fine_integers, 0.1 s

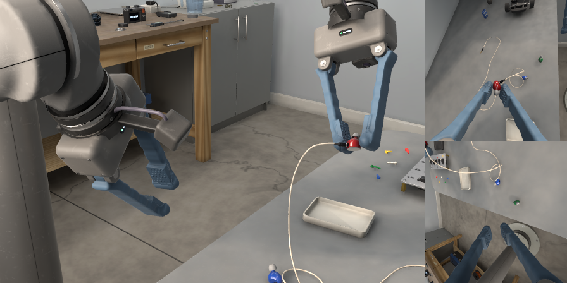R 622 -159 970, -4 57 -82, 25 -79 -56, 20. L 792 26 1020, 32 -51 -80, -93 0 -37, 16. Camera 973 -525 1251, -55 74 -39, 80 59 0
62247,-15888,97025,-25124,-3420,-494,2000,79234,2584,101962,19209,-21411,9501,1632

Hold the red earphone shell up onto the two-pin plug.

61939,-16690,97293,-25299,-3465,-435,2000,81413,6846,101380,21831,-22174,7766,0
